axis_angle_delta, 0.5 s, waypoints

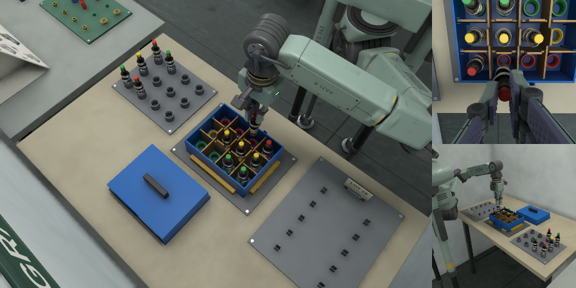R 546 -120 174, 0 0 -100, -13 -99 0, 11. Base. Camera 973 80 890, -38 -29 -88, -57 82 -2

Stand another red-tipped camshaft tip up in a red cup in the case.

position: 0.0 0.0 -4.8; rotation: 0.75 -0.18 0.64 0.2; gripper: 0.0
base: 0.0 0.0 0.0
